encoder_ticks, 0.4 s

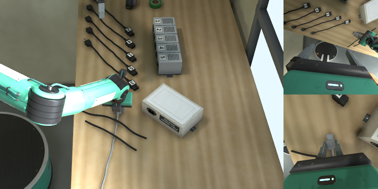R joints 99 48 -127 97 -73 43 141, 605 -259 20, 8 32 -94, 97 -25 0, 26. L joints 107 15 -87 86 -74 98 -107, 577 -12 338, 0 0 -100, 0 -100 0, 110. Torso joints 596. Camera 415 -1452 1424, 16 66 -74, 98 -20 3
3177,2596,598,3146,1222,2538,3649,26,3264,2215,1058,3023,1203,3166,827,110,596

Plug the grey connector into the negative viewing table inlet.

3185,2599,590,3144,1213,2526,3706,0,3264,2215,1058,3023,1203,3166,827,110,596
